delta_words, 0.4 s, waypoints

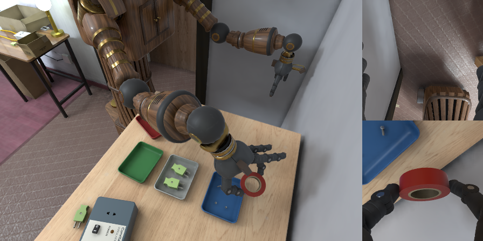R 157 533 256, 51 85 -11, 74 -37 57, 54, tips 0 -35 145, 23 103 129, 0 37 147, -23 103 129. L 462 735 877, 0 100 0, -54 0 -84, 126, tips 0 76 145, 23 -74 147, 0 -74 147, -23 -74 147. Camera 1433, -3 75 66, 100 3 0

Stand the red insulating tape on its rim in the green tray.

R left 83 up 30 away 27 tipaway 21 cw 14 tipright 3 close 15t500513497i500502497m500482496r500502497 L left 1 near 1 tipaway 0
